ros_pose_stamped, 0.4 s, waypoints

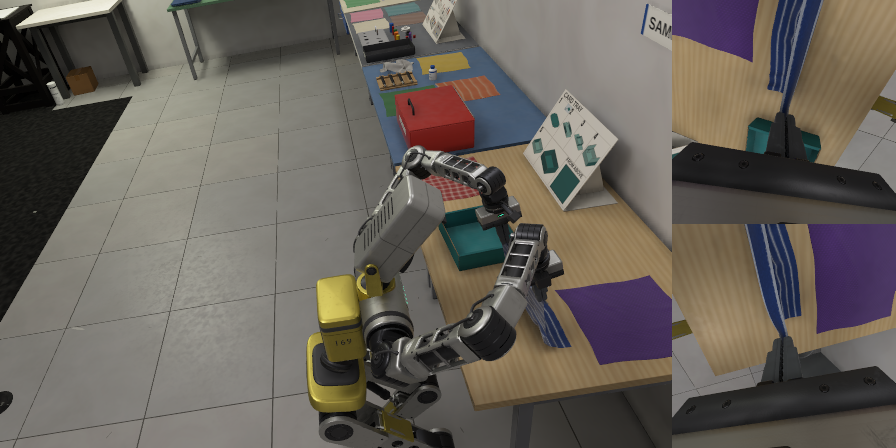R 441 -98 1001, 21 5 -98, 98 6 21, 2. L 427 138 999, 21 -2 -98, -98 -6 -21, 2. Base. Camera 12 -1025 2006, -4 80 -59, 99 -7 -15
right_pose: {position: {x: 0.4415, y: -0.0980, z: 1.0014}, orientation: {x: 0.679, y: 0.726, z: 0.089, w: 0.060}}
right_gripper: {position: 0.0018}
left_pose: {position: {x: 0.4267, y: 0.1385, z: 0.9992}, orientation: {x: -0.722, y: 0.684, z: -0.084, w: 0.065}}
left_gripper: {position: 0.0017}
base: {forward: 0.0000, left: 0.0000, turn_left: 0.000}

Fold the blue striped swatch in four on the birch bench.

right_pose: {position: {x: 0.3845, y: -0.1020, z: 0.9532}, orientation: {x: 0.685, y: 0.727, z: 0.049, w: 0.023}}
right_gripper: {position: 0.0000}
left_pose: {position: {x: 0.3700, y: 0.1359, z: 0.9517}, orientation: {x: -0.725, y: 0.686, z: -0.045, w: 0.024}}
left_gripper: {position: 0.0000}
